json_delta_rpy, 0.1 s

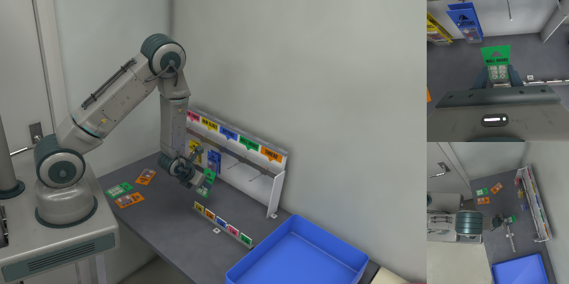R 533 51 128, 68 20 -71, 31 -95 2, 44. Base. Camera -15 -847 906, 47 73 -50, 86 -50 8

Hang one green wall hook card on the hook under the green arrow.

{"arm": {"position": {"x": 16.4, "y": -4.9, "z": 2.7}, "rotation": {"roll": 2.3, "pitch": -6.4, "yaw": -0.2}, "grip": 0.39}}
